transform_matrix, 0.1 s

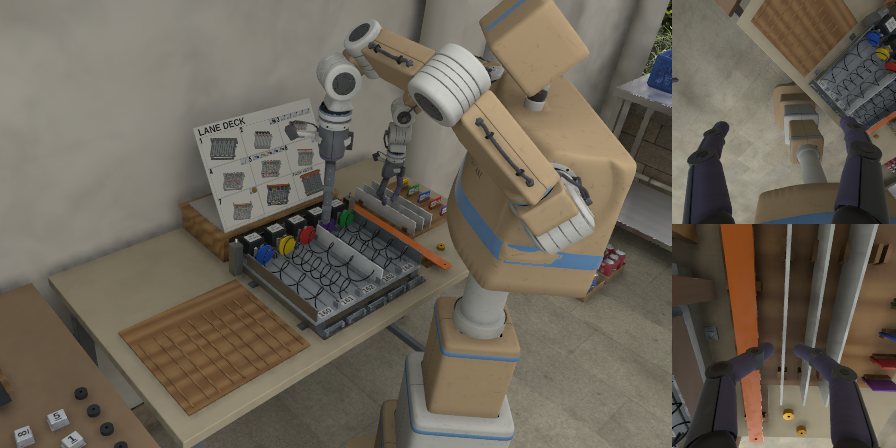R 184 -602 74, 0 0 -100, -71 -70 0, 22, tips 0 -20 146, 0 19 146. L 394 111 495, 0 0 -100, 0 -100 0, 126, tips 0 75 146, 0 -74 147. Base. Camera 409 1135 1105, -3 -83 -55, -100 -2 9
right matrix: 0.700 -0.714 -0.002 0.184 -0.714 -0.700 0.000 -0.602 -0.001 0.002 -1.000 0.074; gripper: 0.022; thumb: 0.000 -0.020 0.146; index: 0.000 0.019 0.146
left matrix: 1.000 -0.001 -0.002 0.394 -0.001 -1.000 0.002 0.111 -0.002 -0.002 -1.000 0.495; gripper: 0.126; thumb: 0.000 0.075 0.146; index: 0.000 -0.074 0.147
base: 0.000 0.000 0.000

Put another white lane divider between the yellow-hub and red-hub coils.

right matrix: 0.699 -0.715 -0.001 0.184 -0.715 -0.699 -0.002 -0.602 0.001 0.002 -1.000 0.071; gripper: 0.021; thumb: 0.000 -0.018 0.145; index: 0.000 0.017 0.146
left matrix: 1.000 -0.001 -0.003 0.394 -0.001 -1.000 0.001 0.111 -0.003 -0.001 -1.000 0.495
